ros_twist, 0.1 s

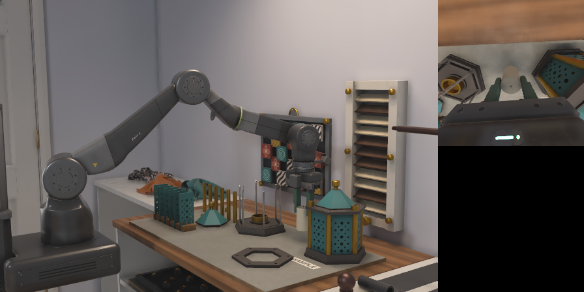R 704 -265 926, 0 0 -100, 6 -100 0, 41. Base. Camera -364 -1486 1325, 53 84 -12, 85 -53 -1

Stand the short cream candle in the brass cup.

twist: {linear: {x: -0.009, y: 0.055, z: 0.213}, angular: {x: 0.00, y: 0.00, z: 0.00}}
gripper: {position: 0.037}
cmd_vel: {linear: {x: 0.000, y: 0.000}, angular: {z: 0.00}}
